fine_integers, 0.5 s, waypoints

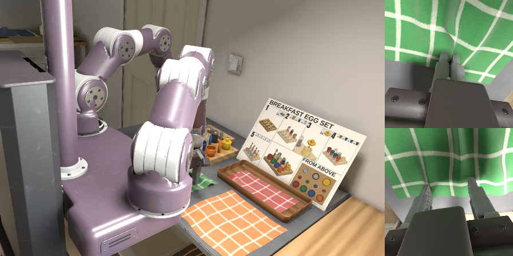R 388 73 828, -1 -1 -100, 100 0 -1, 60. L 403 260 813, -2 0 -100, -100 -1 2, 6. Base. Camera -264 -609 1474, 62 66 -42, 76 -64 11
38797,7303,82817,-22127,-22236,191,5999,40327,26047,81346,22218,-22004,-181,648,0,0,0

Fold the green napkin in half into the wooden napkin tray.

38834,7304,82108,-22125,-22234,194,5999,40164,26056,81048,22171,-21970,-230,731,0,-3,0
